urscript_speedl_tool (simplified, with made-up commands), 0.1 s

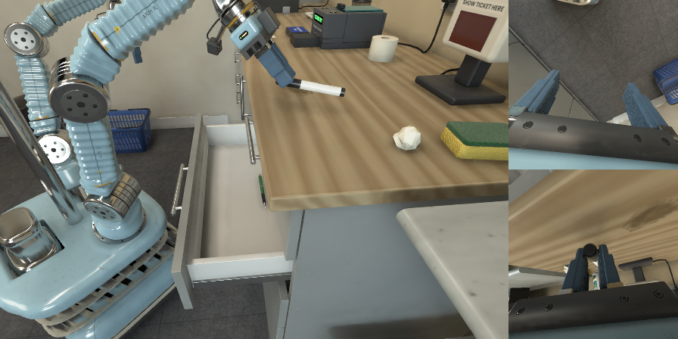R 61 183 524, 64 76 -14, 23 -1 97, 19. L -484 301 1087, 0 100 0, -77 0 64, 94. Camera 527, 0 62 78, 100 1 0

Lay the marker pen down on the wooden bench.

right: speedl(in_tool([0.066, 0.014, 0.107, 0.00, 0.00, 0.00]), a=5)
right: rq_move(254)
left: speedl(in_tool([0.000, 0.000, 0.000, 0.00, 0.00, 0.00]), a=5)
left: rq_move(0)
